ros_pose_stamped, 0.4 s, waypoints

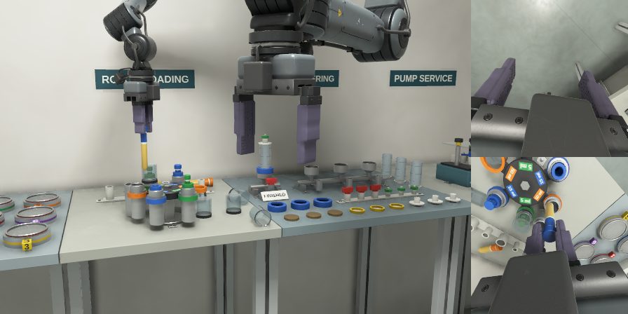R 296 -317 266, 0 0 -100, 94 33 0, 20. L 505 294 301, 0 0 -100, 0 -100 0, 94. Base. Camera 957 655 394, -71 -68 -18, -69 72 0
right_pose: {position: {x: 0.2963, y: -0.3169, z: 0.2658}, orientation: {x: 0.577, y: 0.817, z: -0.001, w: 0.002}}
right_gripper: {position: 0.0198}
left_pose: {position: {x: 0.5048, y: 0.2944, z: 0.3008}, orientation: {x: -1.000, y: 0.000, z: 0.000, w: 0.000}}
left_gripper: {position: 0.0940}
base: {forward: 0.0000, left: 0.0000, turn_left: 0.000}

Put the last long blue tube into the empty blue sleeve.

right_pose: {position: {x: 0.3073, y: -0.2576, z: 0.2498}, orientation: {x: 0.567, y: 0.823, z: -0.001, w: 0.002}}
right_gripper: {position: 0.0149}
left_pose: {position: {x: 0.5049, y: 0.2944, z: 0.3008}, orientation: {x: -1.000, y: 0.000, z: 0.000, w: 0.000}}
